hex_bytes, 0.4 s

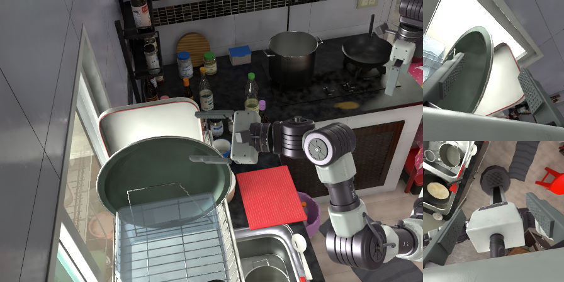R 461 740 939, 0 100 0, 59 0 81, 104. L -86 657 673, -96 13 24, 14 -50 85, 92. Camera 1579, -6 71 71, 100 8 0

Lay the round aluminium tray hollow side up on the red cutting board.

8088098028008008000007FD81E8008008008001D8
